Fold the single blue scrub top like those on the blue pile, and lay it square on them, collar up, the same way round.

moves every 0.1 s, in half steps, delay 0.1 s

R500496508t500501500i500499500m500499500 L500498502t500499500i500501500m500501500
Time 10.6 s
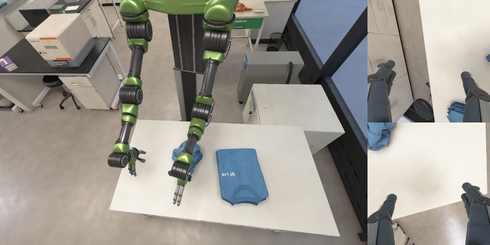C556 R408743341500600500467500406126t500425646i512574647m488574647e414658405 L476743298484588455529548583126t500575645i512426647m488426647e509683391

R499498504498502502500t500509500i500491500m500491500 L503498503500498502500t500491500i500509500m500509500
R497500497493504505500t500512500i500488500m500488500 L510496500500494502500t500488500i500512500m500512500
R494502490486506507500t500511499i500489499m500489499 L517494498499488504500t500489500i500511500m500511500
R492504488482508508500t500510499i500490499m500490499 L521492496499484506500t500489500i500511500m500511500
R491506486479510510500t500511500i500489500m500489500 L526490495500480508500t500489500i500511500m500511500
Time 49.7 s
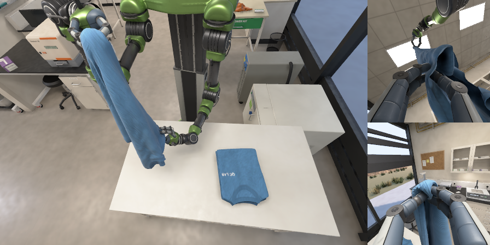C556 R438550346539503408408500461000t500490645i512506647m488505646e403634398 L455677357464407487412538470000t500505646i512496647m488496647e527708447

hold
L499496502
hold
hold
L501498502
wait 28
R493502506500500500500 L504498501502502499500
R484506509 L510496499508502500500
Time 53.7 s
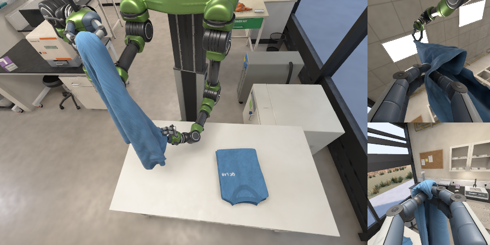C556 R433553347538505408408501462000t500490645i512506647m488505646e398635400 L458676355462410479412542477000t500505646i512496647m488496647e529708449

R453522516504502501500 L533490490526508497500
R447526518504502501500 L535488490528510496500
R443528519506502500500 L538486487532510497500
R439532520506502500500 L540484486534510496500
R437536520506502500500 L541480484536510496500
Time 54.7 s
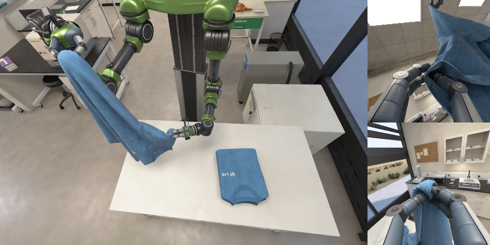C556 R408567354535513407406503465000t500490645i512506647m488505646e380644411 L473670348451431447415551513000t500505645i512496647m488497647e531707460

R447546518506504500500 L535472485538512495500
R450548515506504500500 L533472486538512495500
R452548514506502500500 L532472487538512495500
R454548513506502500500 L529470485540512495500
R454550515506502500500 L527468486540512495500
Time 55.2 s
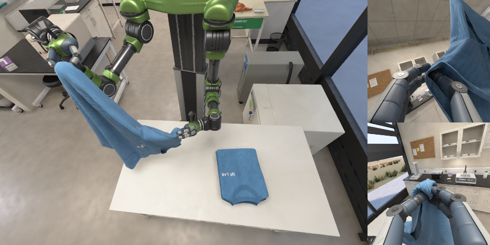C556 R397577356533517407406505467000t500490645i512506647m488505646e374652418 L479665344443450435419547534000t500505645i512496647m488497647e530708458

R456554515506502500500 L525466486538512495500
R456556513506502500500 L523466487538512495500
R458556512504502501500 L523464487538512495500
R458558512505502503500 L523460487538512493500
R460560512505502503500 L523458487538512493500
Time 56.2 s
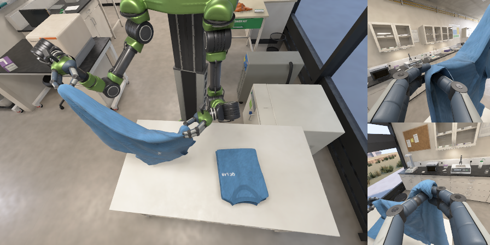C556 R378603361530525408405507471000t500490645i512506647m488505646e371667433 L488649337428495430432524569000t500505645i512496647m488498646e532706431

R470566511504502501500 L516448489536510494500
R472564510504502501500 L514448490534510494500
R476560509504502501500 L512450490532510495500
R478556509504502501500 L512454490530510495500
R479552508504502501500 L510458493528508496500
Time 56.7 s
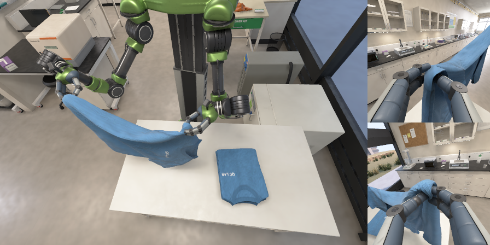C556 R372617362529528408404508472000t500490645i512506647m488505646e372675439 L490639335423515438438508578000t500505645i512496647m488498646e536698410

R483548505504502501500 L508462493524508497500
R485542504 L507464494522506498500
R487538506 L505468496520506498500
R489534505502502499500 L505470496518504497500m500524486
R493528506 L504476499514504498500
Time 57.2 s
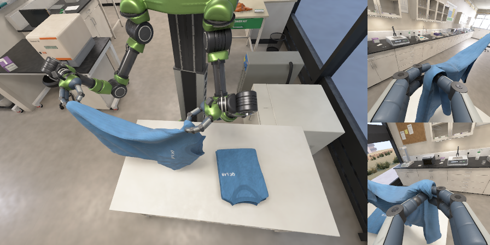C556 R368627363528530409404508473000t500490645i512506647m488505646e374680443 L492632333421528445442495581000t500504645i512496647m488498646e539690397

R495518506 L502484499
hold
hold
hold
hold
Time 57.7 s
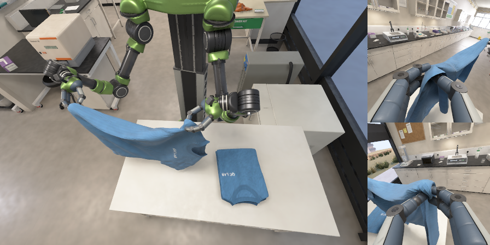C556 R367630363527531409404508474000t500490645i512506647m488505646e376682445 L492630332420531448443492582000t500504645i512496647m488498646e539687393

hold
R504498501
hold
R504498501
R502498501 L503498503
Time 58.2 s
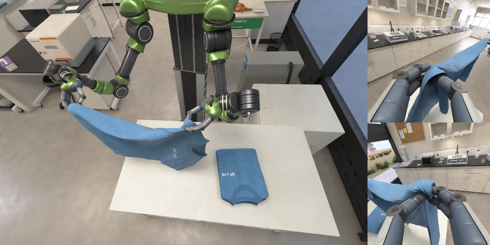C556 R367630363527531409404509474000t500490645i512506647m488505646e376682445 L492630332420531448443492582000t500504645i512496647m488498646e539687393

hold
hold
hold
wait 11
B498500500
B491500500
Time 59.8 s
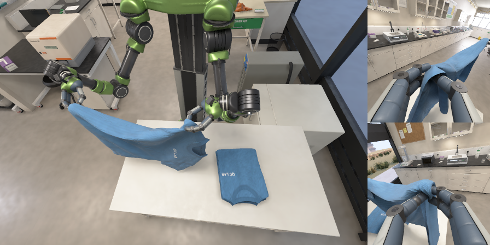C556 R367630363527531409404509474000t500490645i512506647m488505646e376682445 L492630332420531448443492582000t500504645i512496647m488498646e539687393

B479500500
B466500500
L506492515500500500500 B454500500
B444500500
B437500500
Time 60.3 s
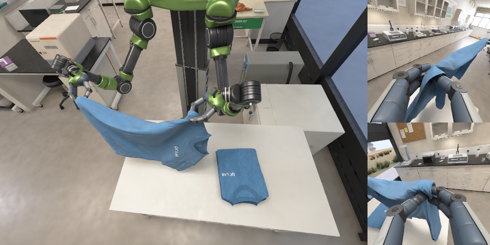C556 R372630376527531409404509474000t500490645i512506647m488505646e380682457 L497630346420531448443492582000t500504645i512496647m488498646e544687405

L501498504 B433500500
B432500500
B433500500
L499500498 B437500500
B443500500
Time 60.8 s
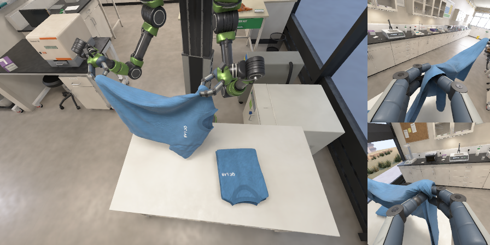C556 R384630410527531409404508474000t500490645i512506647m488505646e391682489 L508630379420531448443492582000t500504645i512496647m488498646e555687437

B451500500
B461500500
B474500500
B487500500
hold
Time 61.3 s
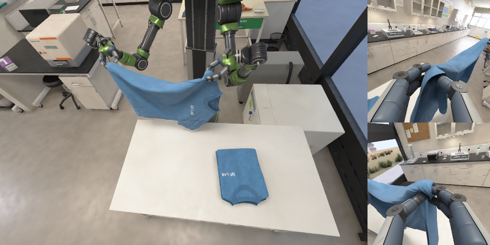C556 R391629430527530409404508474000t500490645i512506647m488505646e399681510 L516629400420531448443492582000t500504645i512496647m488498646e562687459

hold
hold
hold
hold
hold
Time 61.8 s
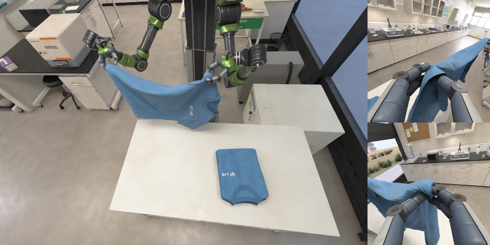C556 R390631428527531409404509474000t500490645i512506647m488505646e399681511 L515630398420531448443492582000t500504645i512496647m488498646e562687459

hold
hold
hold
hold
hold
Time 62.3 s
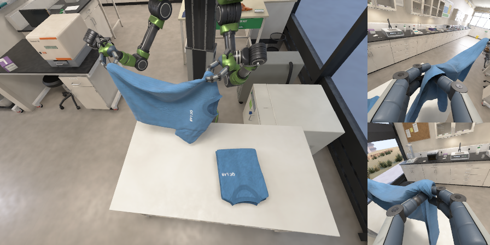C556 R391630429527531409404509474000t500490645i512506647m488505646e399682511 L515630399420531448443492582000t500504645i512496647m488498646e563687459

hold
hold
L501498504
hold
hold
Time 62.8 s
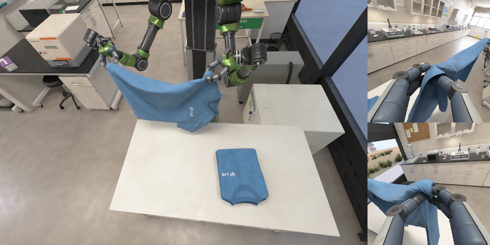C556 R391630429527531409404508474000t500490645i512506647m488505646e399682511 L515630399420531448443492582000t500504645i512496647m488498646e563687459

hold
hold
hold
hold
hold
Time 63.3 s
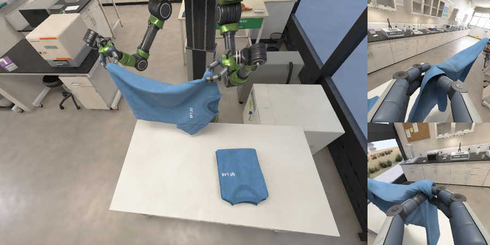C556 R391630429527531409404509474000t500490645i512506647m488505646e399682511 L515630399420531448443492582000t500504645i512496647m488498646e562687459

hold
hold
hold
hold
hold
